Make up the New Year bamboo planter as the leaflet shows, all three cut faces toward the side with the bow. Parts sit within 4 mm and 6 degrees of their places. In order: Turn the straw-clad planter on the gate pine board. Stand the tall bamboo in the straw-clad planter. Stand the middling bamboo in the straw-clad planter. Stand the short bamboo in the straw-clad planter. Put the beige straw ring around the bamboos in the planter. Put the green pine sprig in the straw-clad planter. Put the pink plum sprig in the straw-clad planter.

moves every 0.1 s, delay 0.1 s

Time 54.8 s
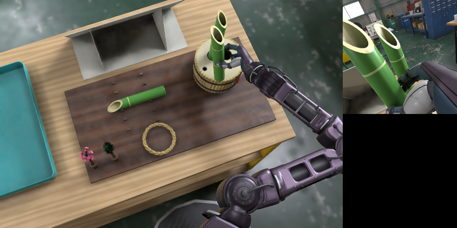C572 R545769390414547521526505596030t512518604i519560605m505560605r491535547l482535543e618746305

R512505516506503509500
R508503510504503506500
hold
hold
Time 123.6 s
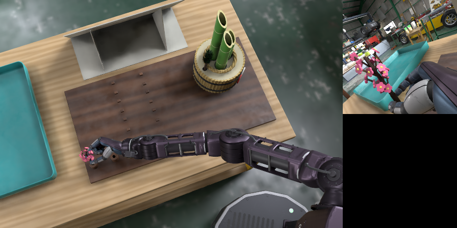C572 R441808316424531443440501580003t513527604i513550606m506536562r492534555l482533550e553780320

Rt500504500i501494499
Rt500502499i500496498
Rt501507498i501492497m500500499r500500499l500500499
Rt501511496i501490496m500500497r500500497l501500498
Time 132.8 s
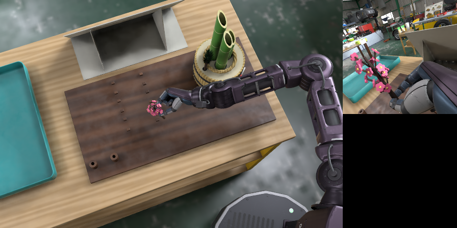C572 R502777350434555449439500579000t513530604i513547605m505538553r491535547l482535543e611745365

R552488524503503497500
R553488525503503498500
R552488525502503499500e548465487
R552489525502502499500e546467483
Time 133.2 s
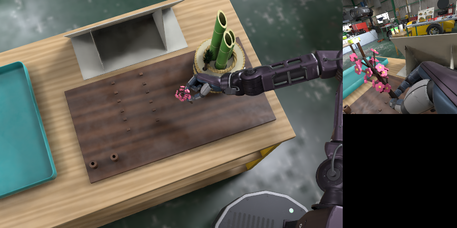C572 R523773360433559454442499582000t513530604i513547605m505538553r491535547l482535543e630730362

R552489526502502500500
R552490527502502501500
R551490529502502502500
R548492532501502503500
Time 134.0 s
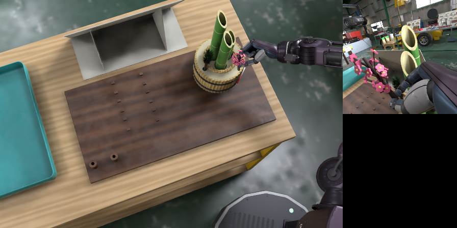C572 R561765387426555461449492585000t513531604i513547605m505538553r491535547l482535543e651711348

R525497551500504504500e491508509
R516500554499505505500
R506504556497506505500
R489508552496506505500
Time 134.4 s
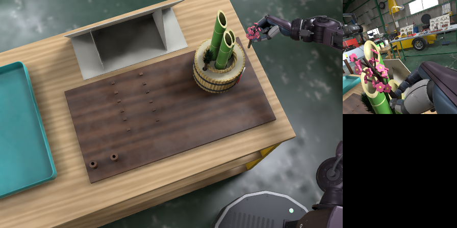C572 R569765409421550465455490589000t513531604i513547605m505538553r491535547l482535543e645716354

R474512543494505505500
R461516529492504505500
R457517515492503504500
R462514506493502503500
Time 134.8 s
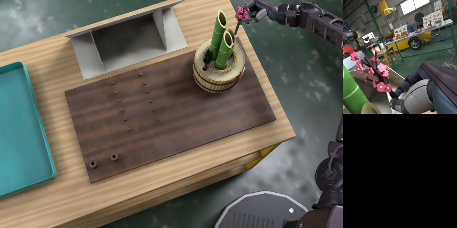C572 R557771422416541464459497591000t513531604i513547605m505538553r491535547l482535543e630729362

R473509501495502502500
R486504499
hold
hold
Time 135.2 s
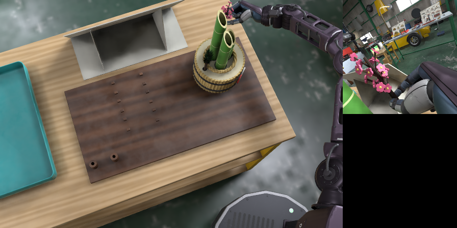C572 R550773423415538463460500592000t513531604i513547605m505538553r491535547l482535543e626733364

hold
hold
hold
R499499498
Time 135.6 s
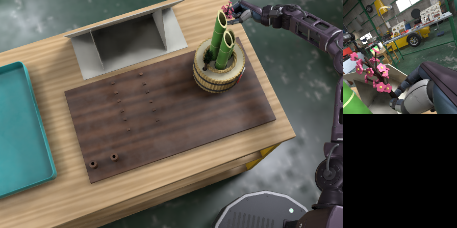C572 R550773423415538463460500592000t513531604i513547605m505538553r491535547l482535543e626733364

hold
R499499498
hold
hold
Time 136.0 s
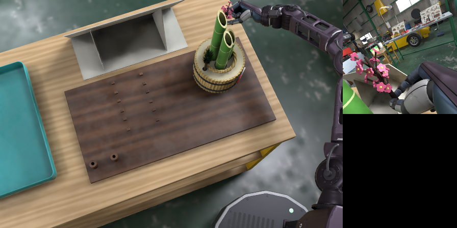C572 R550773423415538463460500592000t513531604i513547605m505538553r491535547l482535543e626733363

hold
R500501499
R500503499t502509497i501492497r500501499
R499505499499500501500
R499505499
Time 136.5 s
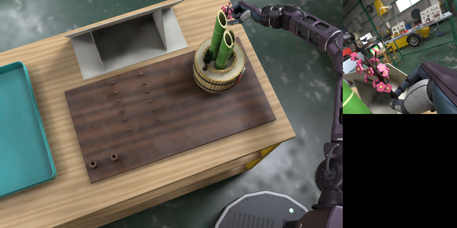C572 R550774423415537463460500592000t513531604i513547605m505538553r491536547l482535543e626733364

R500505499499500500500
R500505499
R500506499499500500500
R500506499
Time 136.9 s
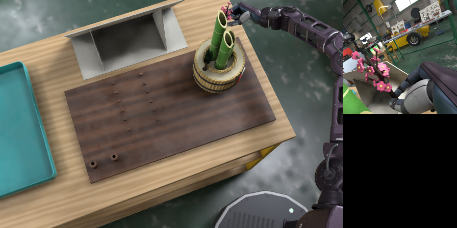C572 R550776423415537463460501592000t513531604i513547605m505538553r491536547l482535543e625735364

R500505499
R500504499
R499505499499500500500
R499505498
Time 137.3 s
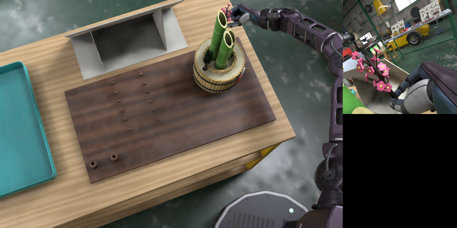C572 R550779423415536462460502592000t513531604i513547605m505538553r491536547l482535543e624736364

R499506498500500500500
R500505499
R500505499
R500505499
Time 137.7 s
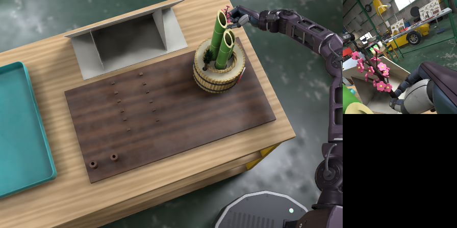C572 R550781423415536462460502592000t513531604i513547605m505538553r491536547l482535543e623738364

R500504498
hold
hold
hold
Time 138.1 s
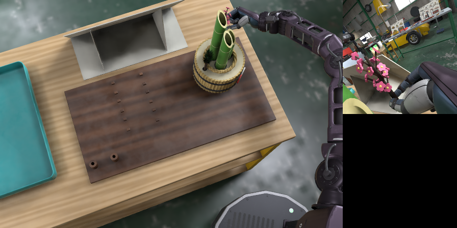C572 R550782423415536462460502592000t513531604i513547605m505538553r491536547l482535543e623738364

R500506499
R500513499
R500521498
R500524499500500499500
R500524498
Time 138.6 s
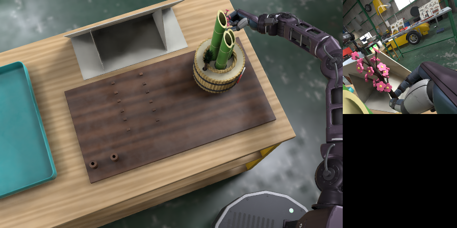C572 R550788423415536462460502592000t513531604i513547605m505538553r491536547l482535543e620743365

R500521498
R500514498
R500508499t501507498i501494498
Rt500502499i500498499
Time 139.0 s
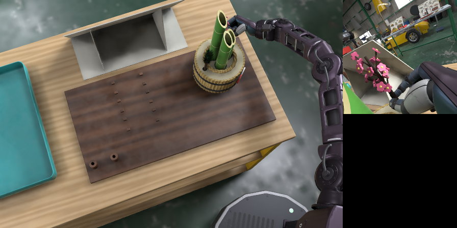C572 R550796423415537462460503592000t513531604i513547605m505538553r491536547l482535543e617748364

R500501498t500499500i500501500
Rt500497500i500503500
Rt500495500i499505500
Rt500492500i499508500m500499504r500499503l500499503
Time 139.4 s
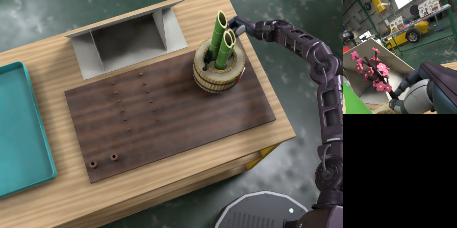C572 R550796423415537462460503592003t513528604i513550605m505538553r491536547l482535543e617748364

Rt500494500m500499503
Ri500504500m500499507r500498506l500498505
R501498499m500500504r500499503l500499502
R509497503m500500503
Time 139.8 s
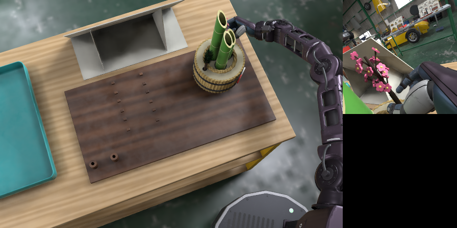C572 R550796423415537462460503592012t513522604i513557605m506536558r492534551l482533546e617748364

R519495507t500493500i500506500m500500502r500500502l501500501
R526492510t500482500i500518500
R528487511t500471500i500529500m500500502
R528476511t500474499i500526498m500500502r500500502l500500501
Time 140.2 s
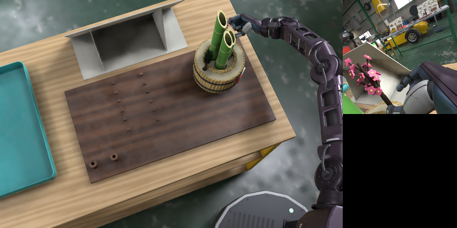C572 R558794427415537462460503592028t513512604i513568606m506536560r492534553l482533548e618749364

R528467510t500483499l500500501
R527461509l500500501
R525462508r500500501l500500501
R519469506t500499500l500500501
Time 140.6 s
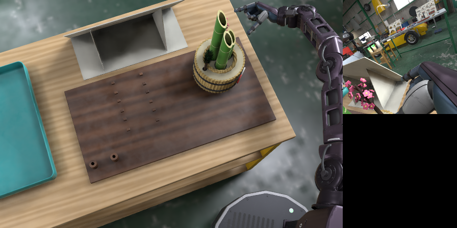C572 R569781431415537462460503592059t513490603i513586605m506536562r492534555l482533549e621743364

R512479504
R506489501
hold
hold
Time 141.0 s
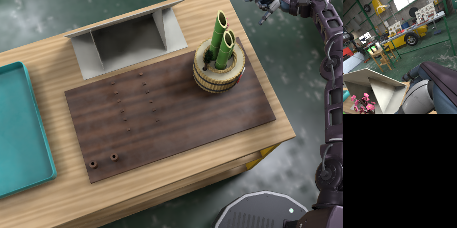C572 R574774434415537462460503592059t513489603i513586605m506536562r492534555l482533550e622742364

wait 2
R499499497
hold
R499499497
hold
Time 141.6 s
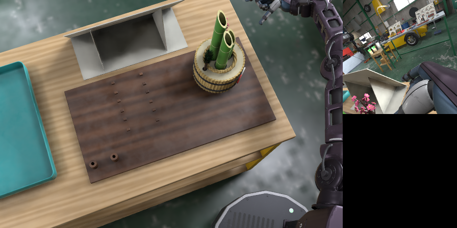C572 R574774433415537462460503592059t513489603i513586605m506536562r492534555l482533550e622742364

hold
hold
hold
hold
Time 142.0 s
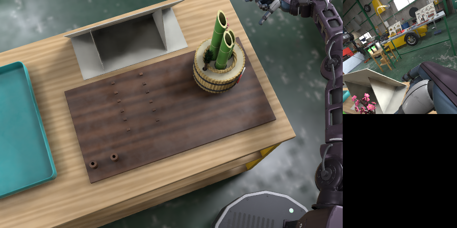C572 R574774433415537462460503592059t513489603i513586605m506536562r492534555l482533550e622741364

hold
hold
hold
hold
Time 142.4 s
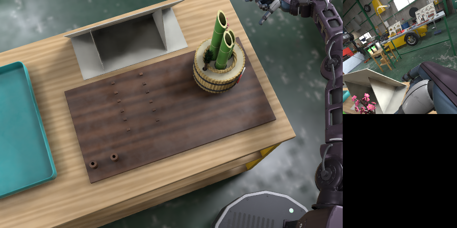C572 R574774433415537462460503592059t513489603i513586605m506536562r492534555l482533550e622741364

done
